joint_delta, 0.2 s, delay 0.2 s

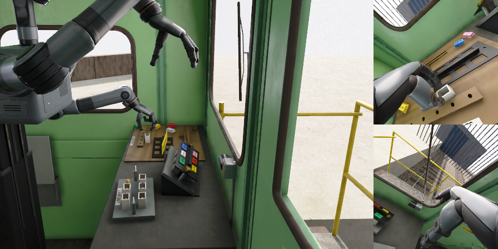R joints 80 65 -35 95 -108 100 -139, 561 -151 519, 0 0 -100, 100 0 0, 96, tips 17 -13 122, 29 106 123, 6 107 125, -18 107 121. L joints -30 22 26 124 36 -66 -4, 350 503 86, 0 -1 -100, -98 -20 0, 37, tips 17 -20 124, 26 -73 125, 6 -73 125, -13 -40 67. Torso joints 776. Base. Camera 655 -1095 639, -5 95 -31, 100 6 1

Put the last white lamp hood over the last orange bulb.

L497500502497502504496501t500501500i500500500m500500500r500500499 B500500500
